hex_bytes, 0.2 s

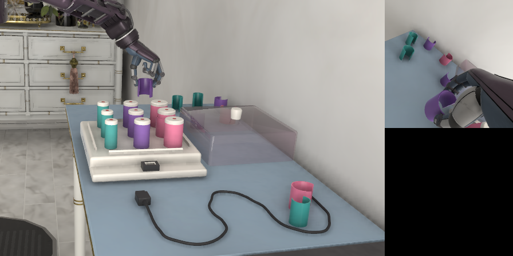R -105 298 1340, 1 100 0, 99 -1 15, 34, tips 13 14 105, 21 61 105, 5 61 105, -9 34 49, -18 34 44. Base. Camera 418, 2 30 95, 100 -7 0

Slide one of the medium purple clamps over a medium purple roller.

5FE77975D7F480C9A0C168008008008008008008008008007FE80C7F1800800800800800800
